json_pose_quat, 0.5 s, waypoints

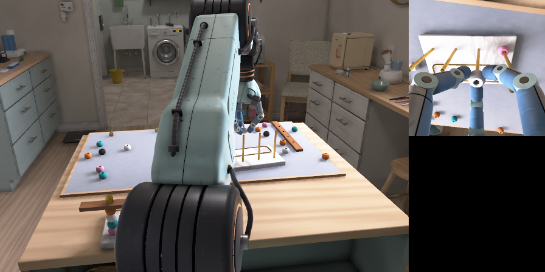R 392 -542 138, 1 -6 -100, 85 53 -2, 18, tips 0 -17 146, 15 8 147, -15 8 147. Base. Camera -260 193 516, 69 -61 -38, -67 -74 -1
{"arm": {"position": [0.392, -0.542, 0.138], "rotation": [0.017, 0.486, 0.874, -0.023], "gripper": 0.018, "thumb": [0.000, -0.017, 0.146], "index": [0.015, 0.008, 0.147], "middle": [-0.015, 0.008, 0.147]}, "base": [0.000, 0.000, 0.000]}

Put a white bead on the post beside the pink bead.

{"arm": {"position": [0.393, -0.543, 0.116], "gripper": 0.003, "thumb": [0.000, -0.013, 0.144], "index": [0.010, 0.005, 0.145], "middle": [-0.007, 0.005, 0.144]}, "base": [0.000, -0.001, -0.001]}
